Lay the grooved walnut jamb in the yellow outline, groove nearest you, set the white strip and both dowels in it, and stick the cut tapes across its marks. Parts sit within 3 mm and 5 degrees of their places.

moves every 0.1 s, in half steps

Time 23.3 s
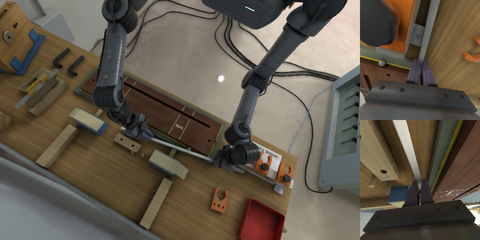C564 R487701320550585483533500594011e461610399 L561702294480598507467500406011e600656373

R500486500 L500486500
R499468502 L499468502
R487456510500502500500 L486458507500500500500e518498484
R471456523500504500500 L469458516500502500500
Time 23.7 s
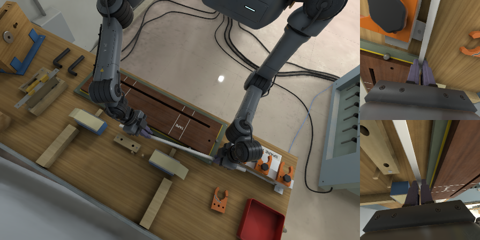C564 R485694322550585482534500594011e457608402 L559695296480598507466500406011e602656371

R449472543500506500500e445486551 L443472528500506500500
R433490559501508498500 L426488540500508500500
R427498570501508498500 L419498548501508498500
R433500572500508500500 L424500552500508500500
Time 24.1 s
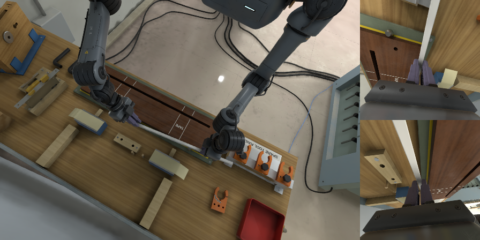C564 R471691335549585480539499592011e445606416 L543692305481598508461500408011e600656371

R444502578500508500500 L437500557500506500500
R456502585500506500500 L450500570500506500500
R468504593500506500500 L464504579500506500500
R478504596 L473504584e521508528
